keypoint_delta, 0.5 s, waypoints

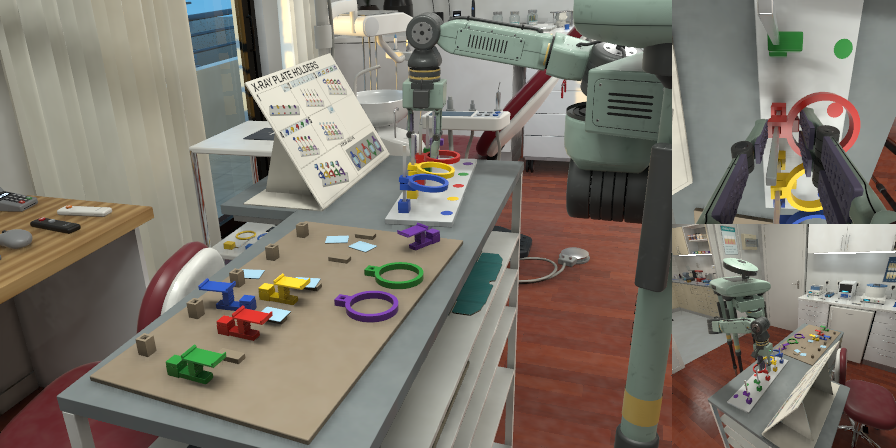R 163 376 1360, -3 100 2, 95 4 -30, 32. Base. Camera 468, -3 37 93, 100 7 0

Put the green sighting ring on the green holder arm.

R500501500484499505516500495 B500500500
